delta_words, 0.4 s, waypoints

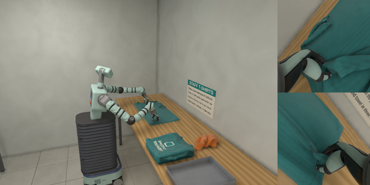R 159 936 1848, -23 97 -7, 93 24 28, 25, tips 12 21 104, 18 58 105, 3 58 105. L 79 928 2366, -27 96 -9, -92 -28 -29, 25, tips 12 -21 104, 18 -58 105, 3 -59 105. Base. Camera 960, 0 31 95, 100 1 0

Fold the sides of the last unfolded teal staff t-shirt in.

R right 4 away 2 tipaway 1 tipright 3 open 5t500497500i500503500m500503500 L right 4 down 1 away 1 tipaway 1 tipright 2 open 4t501502500i500498500m500497500 B500500500
